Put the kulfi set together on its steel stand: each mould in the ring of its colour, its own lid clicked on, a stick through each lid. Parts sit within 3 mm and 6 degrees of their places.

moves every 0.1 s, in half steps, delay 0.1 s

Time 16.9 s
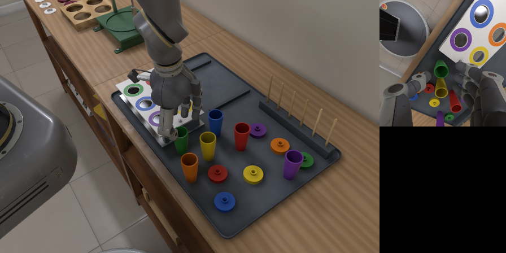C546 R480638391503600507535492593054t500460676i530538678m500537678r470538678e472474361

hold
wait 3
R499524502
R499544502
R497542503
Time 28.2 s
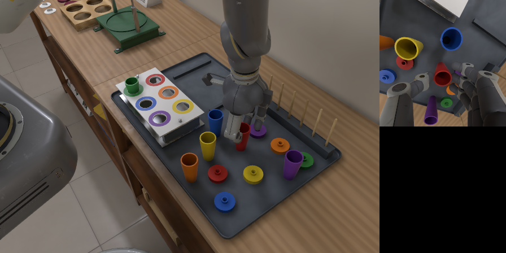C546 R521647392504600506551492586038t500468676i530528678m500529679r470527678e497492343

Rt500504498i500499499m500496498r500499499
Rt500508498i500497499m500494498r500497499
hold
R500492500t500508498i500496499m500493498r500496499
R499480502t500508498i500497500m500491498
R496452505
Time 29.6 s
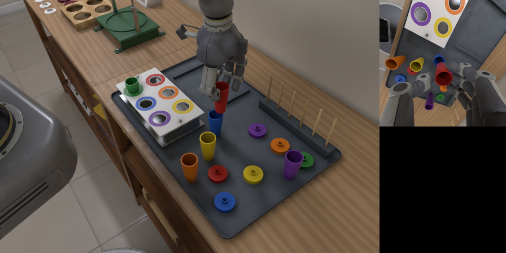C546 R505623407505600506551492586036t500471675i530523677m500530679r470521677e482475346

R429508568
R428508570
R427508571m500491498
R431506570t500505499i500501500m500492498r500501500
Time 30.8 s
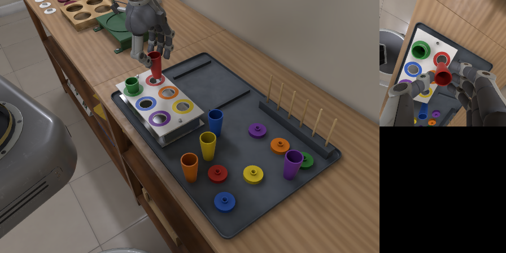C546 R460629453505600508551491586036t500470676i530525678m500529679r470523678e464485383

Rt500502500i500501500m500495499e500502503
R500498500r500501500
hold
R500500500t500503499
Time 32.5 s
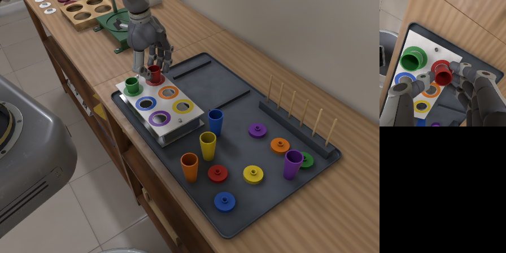C546 R458644455504600506551492586036t500470675i530523677m500529679r470522677e464496391

R501502498m500492498
Rt500505499
Rt500504499i500501500m500493498r500501500
Rt500503499m500495499
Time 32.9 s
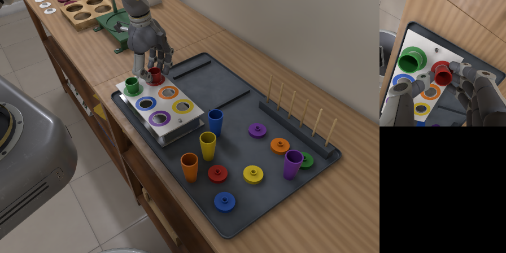C546 R458645455504600507551492586036t500470676i530523677m500529679r470522677e465497391

Rt500501500m500498500r500501500
Rt500499500m500501500
Rt500498500i500502500m500502500r500502500
Rt500497500i500503500m500503500r500503500
Rt500496500i500505500m500504500r500505500
Rt500493500i500508501m500505500r500510501
Rt500496500i500508501m500503499
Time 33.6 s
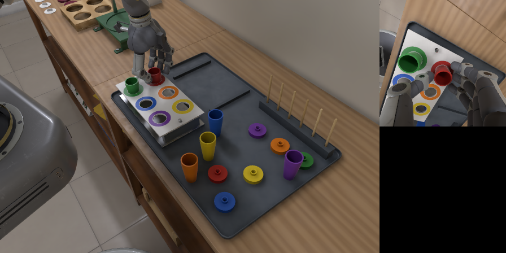C546 R458645454504600507551492586044t500467676i530527677m500534679r470526677e465497391

Rt500497500m500501499r500507501
hold
Ri500502500r500502500
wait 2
R500476500t500497500i500503500m500502500r500503500
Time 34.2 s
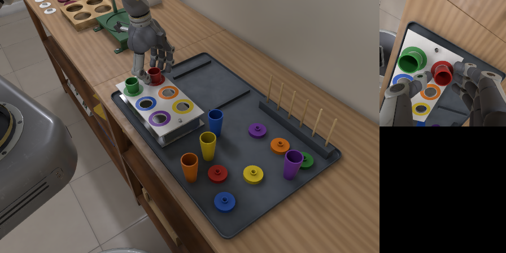C546 R458645454504600507551492586049t500463676i530534678m500535678r470534678e465497391

R504456495
R527456473m500502500
R552472447
R567484433
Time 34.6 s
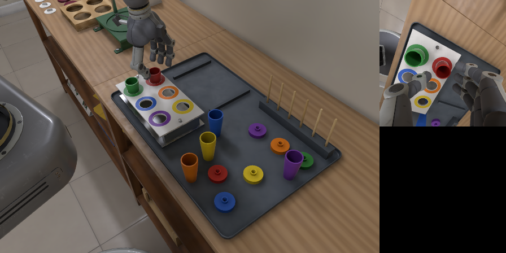C546 R460638452505600507551492586053t500461676i530537678m500537678r470537678e466491387

R568492429
R568496429
R566498430e541486448
R568496429
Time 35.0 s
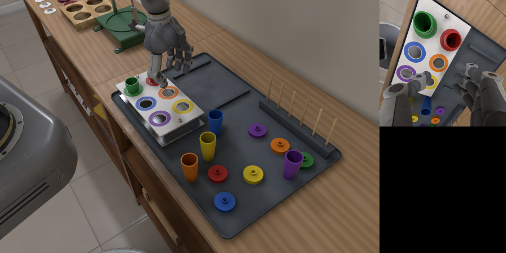C546 R475636437504600507551492586054t500460676i530537678m500537678r470537678e473485376

R568498429
R566498430
R566500430
R566502430
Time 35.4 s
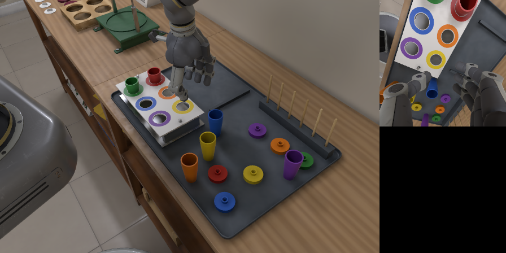C546 R490635421504600507551492586054t500460676i530537678m500537678r470537678e480483363

R564504433
R546512450
R525518471
R512514489
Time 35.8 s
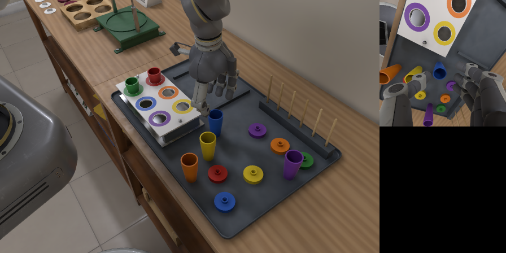C546 R503636407504600507551492586054t500460676i530537678m500537678r470537678e486483353

hold
hold
hold
hold
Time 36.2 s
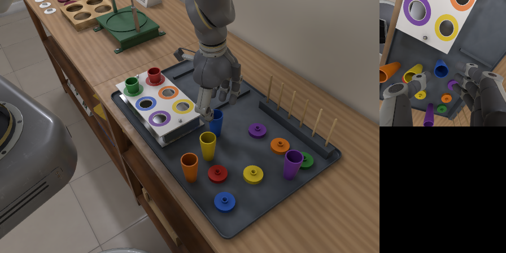C546 R504638405504600507551492586054t500460676i530537678m500537678r470537678e487484353

hold
hold
R500522500
R499544502e516532522
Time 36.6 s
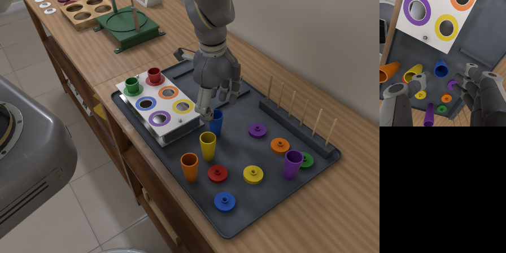C546 R504639405504600507551492586054t500460676i530537678m500537678r470537678e487484353

R499544502e514532520
R500530500
R498514499
hold
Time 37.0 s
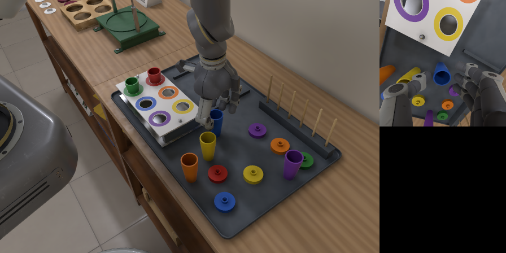C546 R504647405504600507551492586054t500460676i530537678m500537678r470537678e490490357

hold
hold
Rt500509500i500492500m500491500r500492500
Rt500502500i500499500m500499500r500499500
Rt500506499i500497500m500497500r500497500
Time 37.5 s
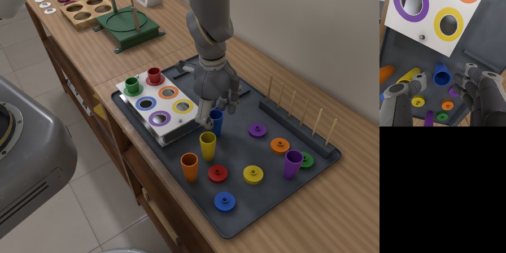C546 R504647406504600507551492586048t500463676i530535678m500534678r470534678e490490358

Rt500506500i500495500m500495500r500495500
Rt500505500i500495500r500495500
Rt500505500i500495500r500495500
Rt500501500i500500499m500499500r500500499
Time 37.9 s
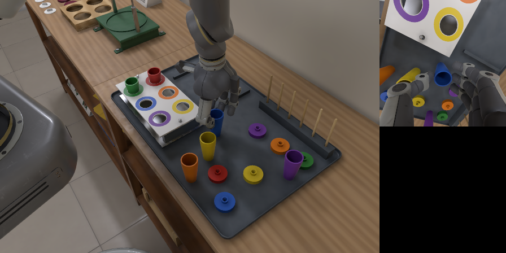C546 R504647406504600507551492586040t500468676i530530678m500530679r470530678e490490358

Rt500505499i500499500m500497499r500499500
Rt500508497i500498499m500495498r500498499
Rt500510497i500496499m500494498r500496499
R500496500
R500488500i500497500m500491498r500497500
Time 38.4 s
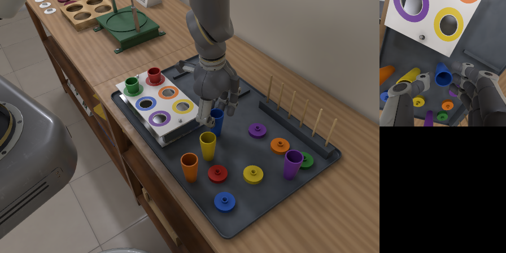C546 R504647406504600507551492586038t500471675i530528677m500531678r470528677e490490358

R496470502m500490498
R489444504
R472430510i500499500m500489498r500499500
R450432520
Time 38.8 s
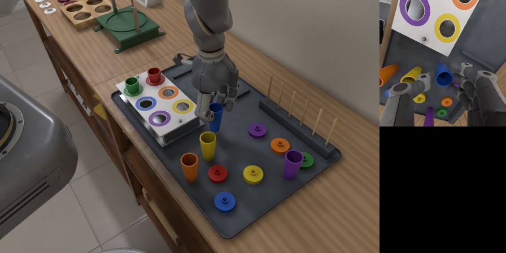C546 R503640406504600507551492586037t500472675i530525677m500532678r470525677e487485355

R431448527
R421466532
R414482534500500500500
R412494534
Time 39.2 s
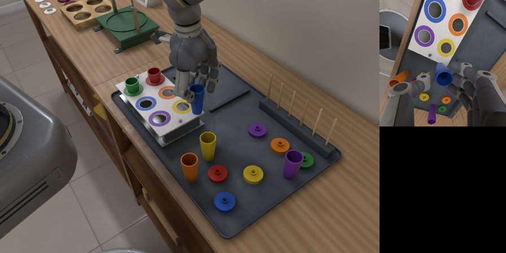C546 R489628412505600507551492586037t500472675i530525677m500532679r470525677e477475356

R410498536503498500500e456490541
R412500537e456494541
R413504533e452498546
R414506534e449500546
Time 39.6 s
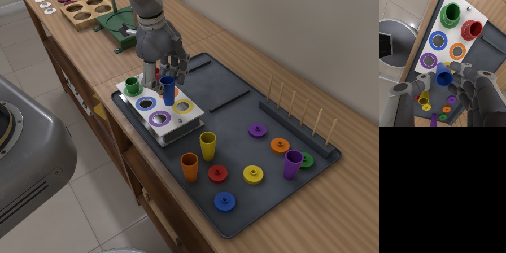C546 R469627420505600508550490586037t500472675i530525677m500532679r470525677e466472366

R427510529e457504542
R452518519e472510534
R475516510e485510524
R492508503e495504509
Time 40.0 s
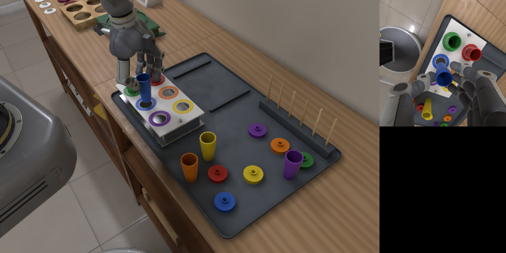C546 R454630426505600508550490586037t500472675i530525677m500532679r470525677e457473375

R499500502503500500500e500500500
R501500498e501500498
Re501500498
hold
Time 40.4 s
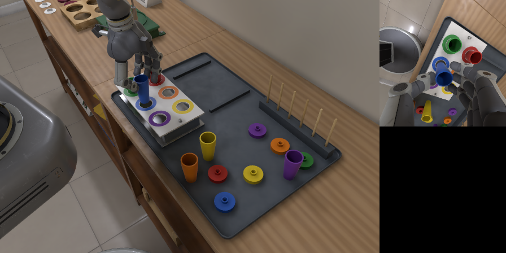C546 R453631427505599509550490586037t500472675i530525677m500532679r470525677e456474376

hold
hold
R498520499501500496500
R497542497502500494500
R496554499
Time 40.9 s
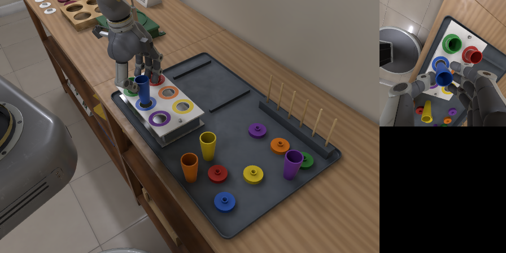C546 R453633426506599510550489586037t500472675i530525677m500532679r470525677e454475378

R500554500501500498500
R503540500
R500524500
R498510499
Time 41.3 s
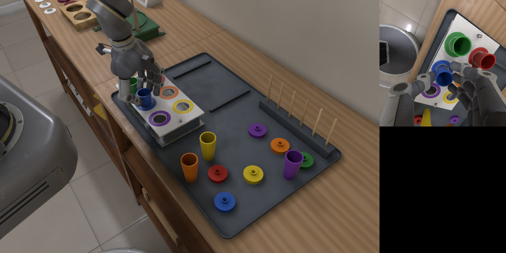C546 R453644426508599510550487586037t500472675i530525677m500532679r470525677e447481389

R500502500
hold
hold
Rt500505499i500499500m500491498r500499500
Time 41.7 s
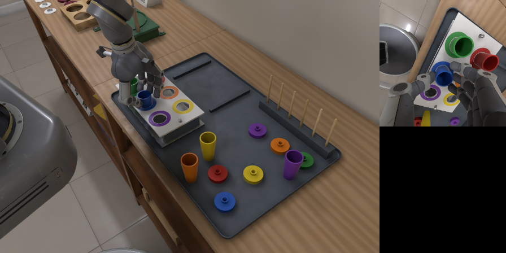C546 R453645426508599511550487585037t500472675i530525677m500532679r470525677e445482391

Rt500502500m500497500
Rt500499500i500501500m500501500r500501500
Rt500498500i500503500m500502500r500503500
Rt500497500i500505500m500503500r500505500
Rt500496500i500505500m500504500r500505500
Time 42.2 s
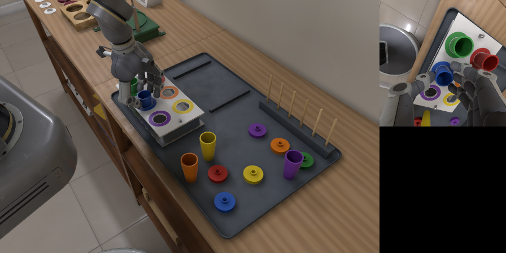C546 R453645426508599511550487585041t500470675i530526677m500534679r470526677e445482391

Rt500494500i500507500m500504499r500507500
Ri500506501m500501499r500506501
Ri500505501m500499499r500505501
hold
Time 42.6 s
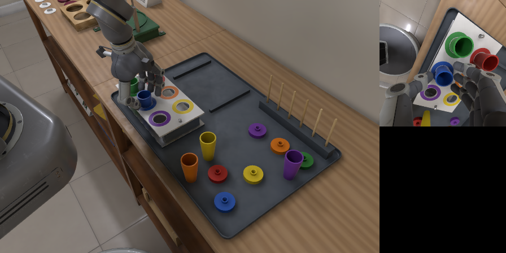C546 R453645426508599511550487586049t500465675i530533677m500537678r470533677e445482391

Rt500499500
Rm500499500r500501500
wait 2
R501476498t500497500i500503500m500502500r500503500
R507456495
R540458476
